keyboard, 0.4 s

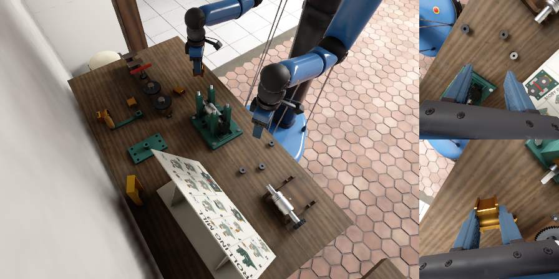R -59 754 836, 0 100 1, -11 1 -99, 33. L 159 689 474, 0 100 0, -47 0 -88, 53. Base. Camera 880, -1 85 53, 100 1 0

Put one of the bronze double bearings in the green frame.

R> d17 r52 s81 q20 x33
